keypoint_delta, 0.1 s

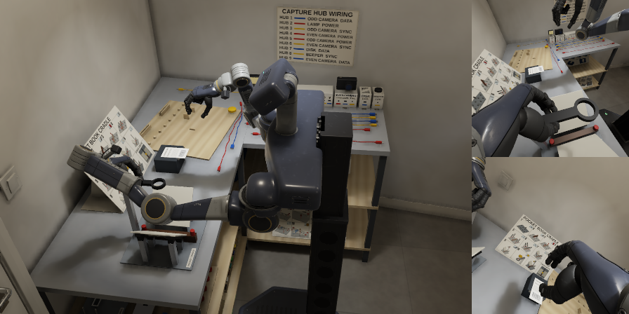R -197 880 1486, -33 94 5, -93 -34 16, 38, tips 15 20 124, 24 73 125, 7 73 125, -10 40 66, -22 39 60. L -393 971 1196, 49 87 -8, -10 -3 -99, 15, tips 15 -30 125, 23 -59 126, 6 -61 125, -10 -43 56, -22 -42 51. Base. Camera 1260, -3 60 80, 100 5 0

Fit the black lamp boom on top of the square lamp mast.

R500500500496498501504502499t500500500r500500500l500500500 L500506500502500515499499485t503485496i498509497m500506497r500500500l501501501 B500500500
